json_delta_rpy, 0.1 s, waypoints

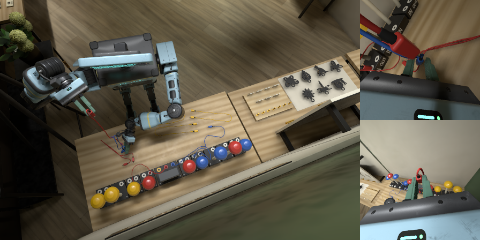R 483 -148 1484, 79 46 -40, 51 -86 0, 13. L 504 -148 844, 69 -42 -59, -72 -36 -59, 26. Base. Camera 848 85 2208, -33 13 -94, 24 97 5

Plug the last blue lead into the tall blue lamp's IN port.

{"right": {"position": {"x": 0.1, "y": -0.4, "z": 0.4}, "rotation": {"roll": 0.1, "pitch": -0.1, "yaw": -0.6}, "grip": 0.00}, "left": {"position": {"x": 1.1, "y": 0.5, "z": 1.0}, "rotation": {"roll": 3.4, "pitch": 4.4, "yaw": -6.5}}, "base": {"forward": -0.3, "left": 0.5, "turn_left": 0.0}}
